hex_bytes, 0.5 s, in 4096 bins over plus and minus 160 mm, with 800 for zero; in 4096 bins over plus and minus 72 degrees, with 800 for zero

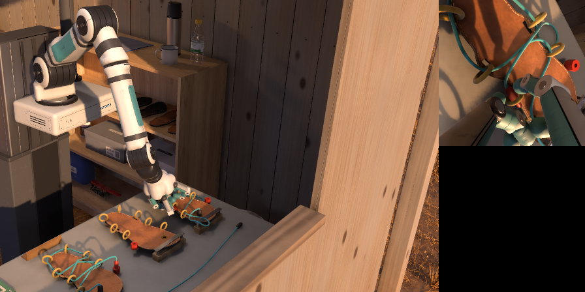R -98 924 1499, 34 85 40, 76 0 -65, 37, tips 0 25 108, 16 -5 147, 16 22 108, -16 22 108, -15 -5 147. Base. Camera 975, 3 43 90, 100 -7 0

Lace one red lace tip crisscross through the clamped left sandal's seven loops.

7BB91A7B77FC86E86FC448008017F2800800800800800800800800800800800800800800800
